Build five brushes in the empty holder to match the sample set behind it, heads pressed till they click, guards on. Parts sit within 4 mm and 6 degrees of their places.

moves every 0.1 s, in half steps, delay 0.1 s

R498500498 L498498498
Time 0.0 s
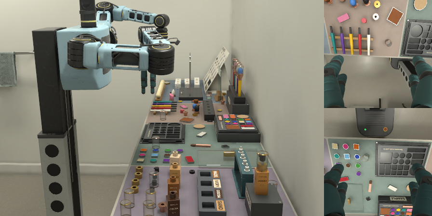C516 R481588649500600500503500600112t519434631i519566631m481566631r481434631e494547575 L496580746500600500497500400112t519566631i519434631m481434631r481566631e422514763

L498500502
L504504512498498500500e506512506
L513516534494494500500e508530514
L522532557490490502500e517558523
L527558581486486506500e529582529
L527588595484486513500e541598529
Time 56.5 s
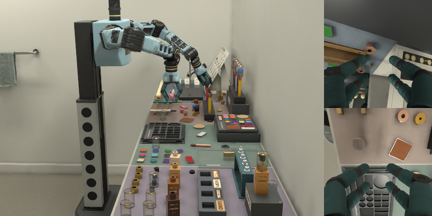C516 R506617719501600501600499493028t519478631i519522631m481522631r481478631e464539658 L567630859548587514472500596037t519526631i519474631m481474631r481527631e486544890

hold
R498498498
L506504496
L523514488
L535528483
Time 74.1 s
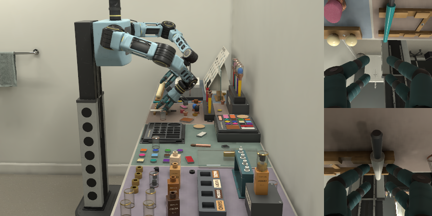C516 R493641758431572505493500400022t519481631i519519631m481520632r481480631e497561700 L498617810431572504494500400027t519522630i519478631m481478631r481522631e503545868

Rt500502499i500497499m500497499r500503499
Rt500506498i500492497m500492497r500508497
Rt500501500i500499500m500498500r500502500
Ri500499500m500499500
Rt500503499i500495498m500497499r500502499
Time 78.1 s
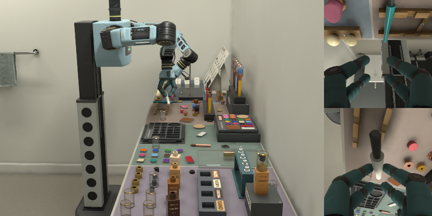C516 R502621754502596472596506527013t519486632i519515631m481512630r481486630e499536699 L498617810431572504494500400027t519522630i519478631m481478631r481522631e503545868

R510492495510452505500
R510492495508454505500
R510492495509454507500
R508492495507454508500
R508492495507454510500
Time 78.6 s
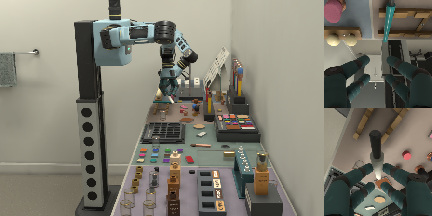C516 R504620753505598480583507556013t519486632i519515631m481512630r481486630e497535695 L498617810431572504494500400027t519522630i519478631m481478631r481522631e503545868

R508492497507454510500
R510492497507454510500
R510492497505454508500e493492486
R510492497505454510500e493490486
R510492497505452510500
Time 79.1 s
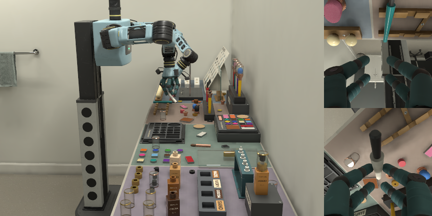C516 R507618753504599486558509581013t519486632i519515631m481512630r481486630e495534690 L498617810431572504494500400027t519522630i519478631m481478631r481522631e503545868

R510492497503452510500
R510494499503454510500
R508494499501462508500
hold
R500498500500490502500
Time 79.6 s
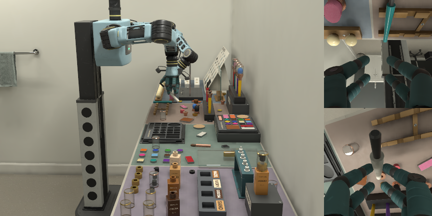C516 R509617752501599489527510596013t519486632i519515631m481512630r481486630e494534689 L498617810431572504494500400027t519522630i519478631m481478631r481522631e503545868

hold
hold
hold
R504496500500484504500
R508494499500468506500
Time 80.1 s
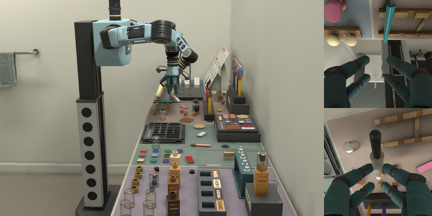C516 R509617752500599490522510597013t519486632i519515631m481512630r481486630e494534689 L498617810431572504494500400027t519522630i519478631m481478631r481522631e503545868

R512492499501458510500
R512492499499454510500
R510494499499454510500
R510494501499452508500e505498510
R510494501497452508500e507498516
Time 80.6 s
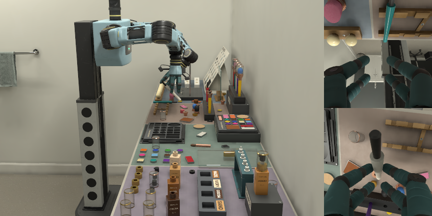C516 R512616752497599489490511599013t519486632i519515631m481512630r481486630e495534689 L498617810431572504494500400027t519522630i519478631m481478631r481522631e503545868

R512492501497454508500e507496518
R512492501497454510500e507500516
R512492501497454508500e507498518
R510494503495454508500
R510494503495452508500
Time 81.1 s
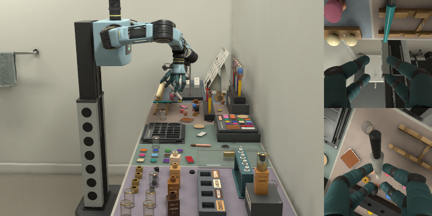C516 R515614753494599485455511589013t519486632i519515631m481512630r481486630e496534692 L498617810431572504494500400027t519522630i519478631m481478631r481522631e503545868

R512494503493452509500
R512494503492454507500
R512494503492454507500
R512496503492454507500
R512496503492454507500
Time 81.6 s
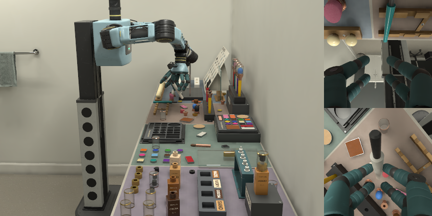C516 R518613753495597478427511567013t519486632i519515631m481512630r481486630e498533697 L498617810431572504494500400027t519522630i519478631m481478631r481522631e503545868

R514496503492454505500e508494527
R514496503490452505500
R514494503490452505500
R512496505490452505500
R514496505490454503500
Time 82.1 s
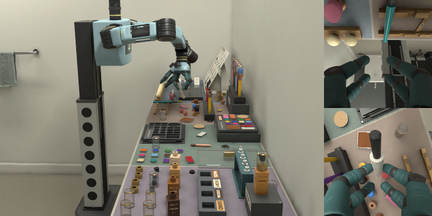C516 R521612754500595470408511536013t519486632i519515631m481512630r481486630e499533702 L498617810431572504494500400027t519522630i519478631m481478631r481522631e503544868

R514496505490454503500
R514496505490454501500
R516498505490454501500
R516498505490454501500
R518498505488454501500e501490520
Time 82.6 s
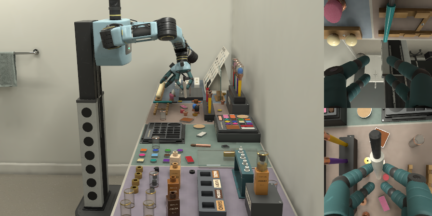C516 R526612755509593465401511502013t519486632i519515631m481512630r481486630e500532706 L498617810431572504494500400027t519522630i519478631m481478631r481522631e503544868

R518500505488454499500e501490520
R520500504488454499500e501492518
R520500504488454499500e501494514
R520500504488454497500e501494516
R522502504488454497500e501494514
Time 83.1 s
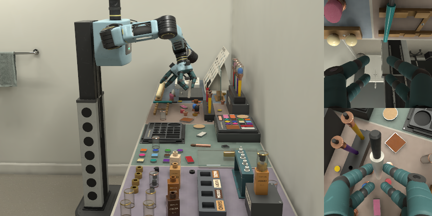C516 R531612756522590462406509467013t519486632i519515631m481512630r481486630e500530710 L498617810431572504494500400027t519522630i519478631m481478631r481522631e503545868

R523502506488454495500t500501499
R525504506488454495500
R527504506489454493500
R528506504489454493500t500502499
R530508504487454493500t500504499i500495499m500497499r500503500
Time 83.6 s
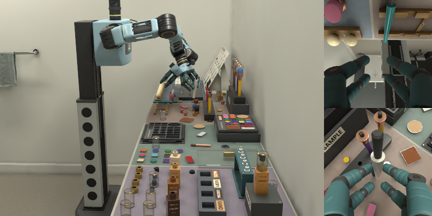C516 R538613758540585465426507433013t519486631i519515631m481512630r481486630e501529712 L498617810431572504494500400027t519522630i519478631m481478631r481522631e503545868

R532508504487454491500t500505499i500493498m500495499r500505499
R536510505487454489500i500492497m500495498r500505498
R538512505489454489500t500503499i500494498m500497499r500503499
R540514505489454487500i500495498m500501500r500499500
R544516505489456487500t500502499i500497499
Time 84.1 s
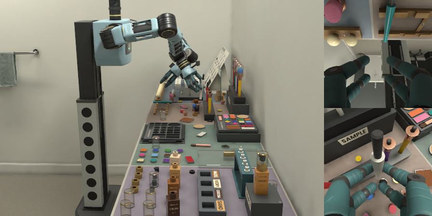C516 R545615759555579472450504413011t519487631i519514631m481508629r481491629e501528713 L498617810431572504494500400027t519522630i519478631m481478631r481522631e503545868

R546518505491458485500m500503501r500497501
R546522505491460485500t500501499i500498499m500503501r500497501
R538532501495468486500
R526540500497478490500t500501500m500502501r500498501
R514532499t500502500i500496499m500499500r500501500
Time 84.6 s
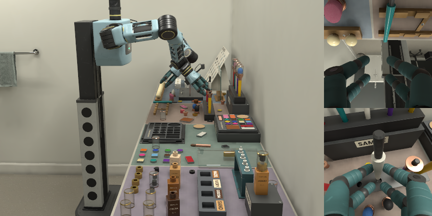C516 R556621761569571486479502402012t519486631i519514631m481511630r481487630e501532713 L498617810431572504494500400027t519522630i519478631m481478631r481522631e503545868

R502518500500496498500t500505499i500493498m500496499r500504499
Rr500504499
Rt500504499i500495499m500498500r500502500
R498498498t500502499i500496499m500501500r500499500
Ri500497499
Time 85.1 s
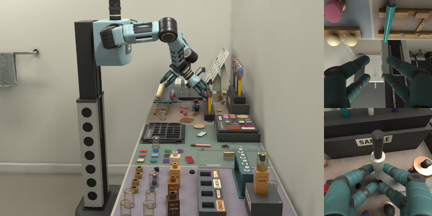C516 R557624761570570487480501402011t519487631i519514631m481509630r481490630e501533714 L498617810431572504494500400027t519522630i519478631m481478631r481522631e503545868

Rm500503501r500497501
Rt500501500i500497499
R500498498i500498499
hold
Rm500501500r500499500
